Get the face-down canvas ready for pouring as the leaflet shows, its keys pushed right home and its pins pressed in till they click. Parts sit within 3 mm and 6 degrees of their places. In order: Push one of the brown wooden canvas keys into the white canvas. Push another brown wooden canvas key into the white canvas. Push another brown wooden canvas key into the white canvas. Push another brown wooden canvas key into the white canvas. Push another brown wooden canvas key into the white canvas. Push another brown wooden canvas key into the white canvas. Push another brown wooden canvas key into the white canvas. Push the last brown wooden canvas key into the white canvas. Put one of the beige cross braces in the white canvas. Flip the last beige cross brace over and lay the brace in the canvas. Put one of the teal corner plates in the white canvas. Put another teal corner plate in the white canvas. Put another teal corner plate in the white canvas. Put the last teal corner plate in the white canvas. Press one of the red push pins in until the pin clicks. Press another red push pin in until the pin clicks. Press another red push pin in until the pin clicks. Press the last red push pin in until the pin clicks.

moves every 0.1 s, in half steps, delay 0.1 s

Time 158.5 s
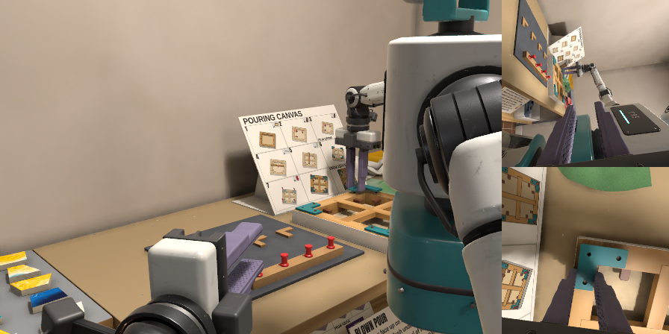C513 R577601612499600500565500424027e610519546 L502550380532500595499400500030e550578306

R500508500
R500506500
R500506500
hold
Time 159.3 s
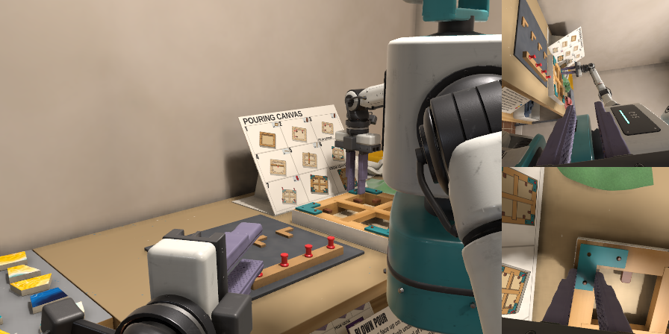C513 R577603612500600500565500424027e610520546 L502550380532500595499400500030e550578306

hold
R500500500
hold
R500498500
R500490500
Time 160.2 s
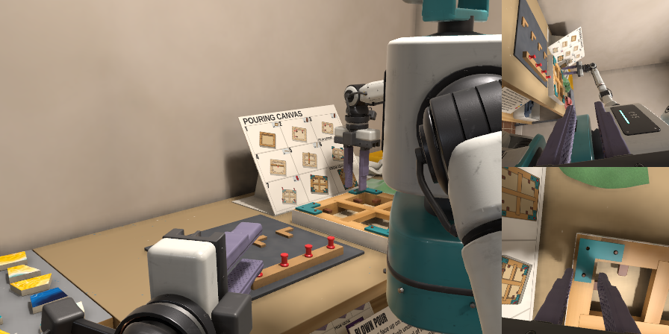C513 R575598608500600500567500425038e614518544 L502550380532500595499400500030e550578306

R465490419497490502500
R460498408497488502500
R458500405494488502500
R458500405494488502500
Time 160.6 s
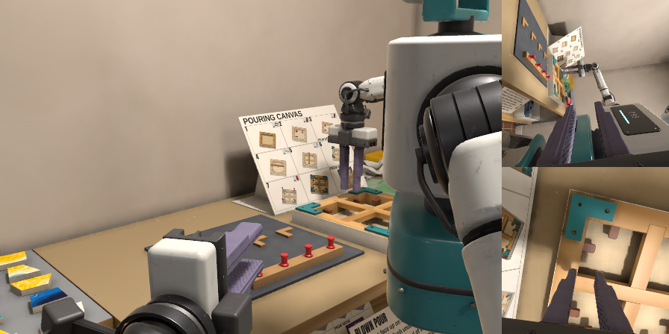C513 R567596589499600499573500431028e623514541 L502550380532500595499400500030e550578306

R458502405494486502500e519500492
R459502404494486502500
R458500405497488502500
R460502406497488502500
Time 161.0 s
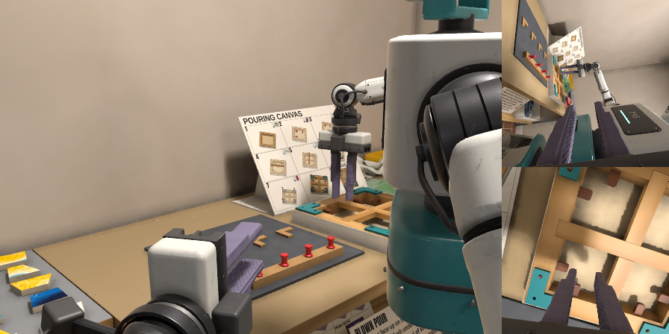C513 R558596568498600496579499439028e626513539 L502550380532500595499400500030e550577306

R460500406494488502500
R458500405494488502500
R458500405496486501500
R459500407497486502500
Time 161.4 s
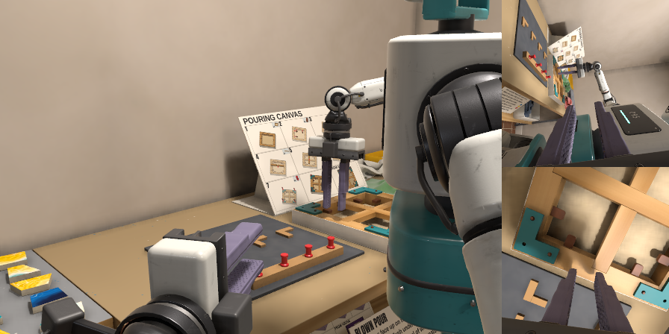C513 R550596548498600494585499447028e624513540 L502550380532500595499400500030e550577306

R459500407497488502500
R458500405495488503500
R458500405495488503500
R459500407497486502500
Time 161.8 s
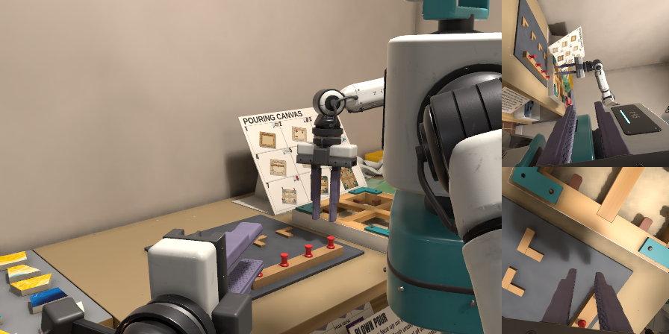C513 R541596527496600492589500455028e616516544 L502550380532500595499400500030e550577306

R461502407497486502500
R462502412497488502500
R465502422497490502500
R475504444
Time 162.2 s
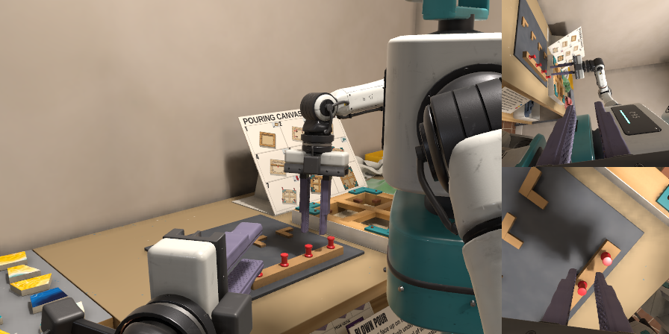C513 R532597508496599490593500463028e603521547 L502550380532500595499400500030e550577306

R486506466498496501500
hold
R498500497
hold
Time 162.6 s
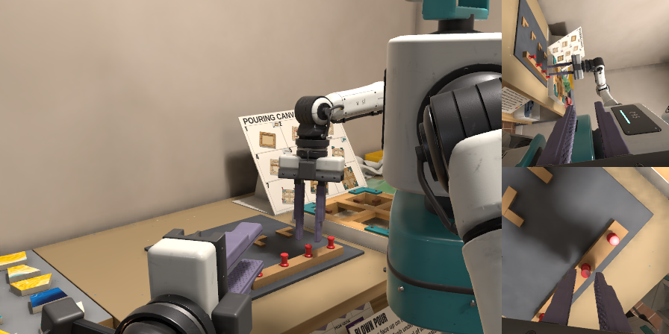C513 R531597504495599489594501465028e599523548 L502550380532500595499400500030e550577306

R500500500
hold
hold
hold
R501500502
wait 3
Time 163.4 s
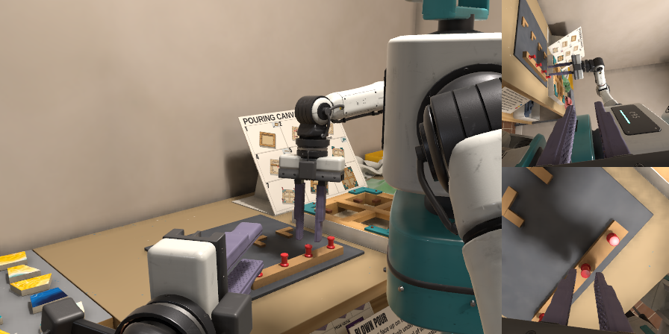C513 R531597504495599489594501465028e599523548 L502550380532500595499400500030e550577306

R500508500
R500518497499500498500
R500530497499498498500
R499534498
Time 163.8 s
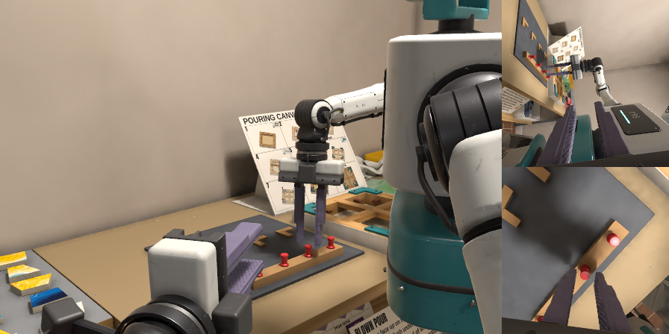C513 R531601503496599488594500465028e598524548 L502550380532500595499400500030e550577306

R499526498
R500516500
hold
hold
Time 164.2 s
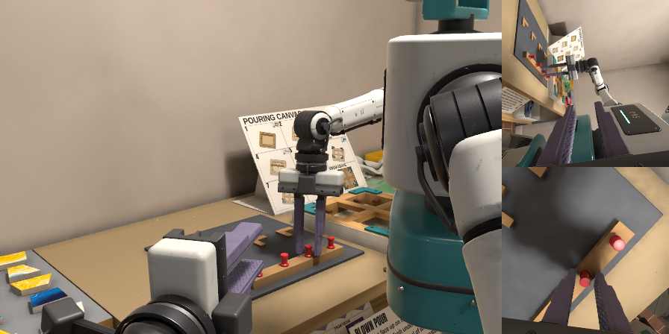C513 R531605503496599488594500466028e598525548 L502550380532500595499400500030e550577306

R500500500500500500472
hold
hold
hold
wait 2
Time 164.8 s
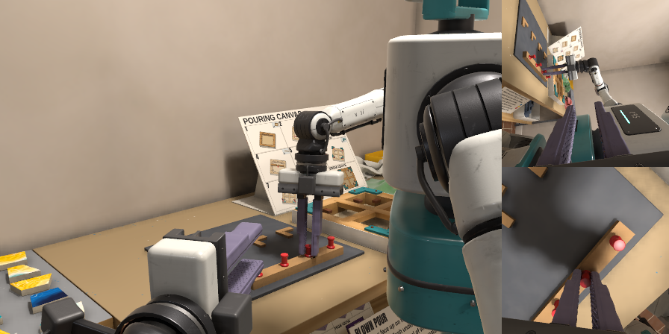C513 R531605503496599488594500466014e598525548 L502550380532500595499400500030e550577306

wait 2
R500492500
R500480500
R500464500
R501454502
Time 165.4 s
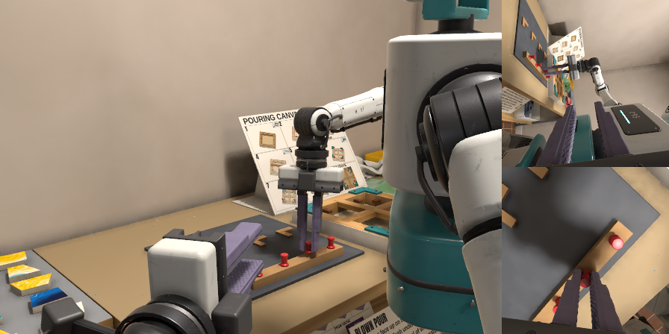C513 R531601503496599488594500466014e598524548 L502550380532500595499400500030e550577306

R512452504
R527458510
R549474521
R566488532
